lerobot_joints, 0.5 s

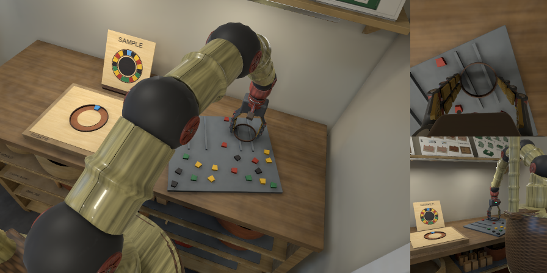R joints 3 59 20 55 0 45 -15, 780 -39 916, 0 0 -100, 21 -98 0, 95. Torso joints 415. Base. Camera -10 -185 1768, 60 24 -76, 49 -86 11
{"j1.pos": 3.2, "j2.pos": 59.3, "j3.pos": 20.4, "j4.pos": 54.9, "j5.pos": 0.4, "j6.pos": 45.0, "j7.pos": -15.4, "grip.pos": 72, "t1.pos": 415.0, "forward.pos": 0.0, "left.pos": 0.0, "turn_left.pos": 0.0}

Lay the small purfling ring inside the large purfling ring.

{"j1.pos": 3.2, "j2.pos": 57.2, "j3.pos": 20.5, "j4.pos": 56.2, "j5.pos": 0.4, "j6.pos": 45.7, "j7.pos": -15.3, "grip.pos": 69, "t1.pos": 415.0, "forward.pos": 0.0, "left.pos": 0.0, "turn_left.pos": 0.0}
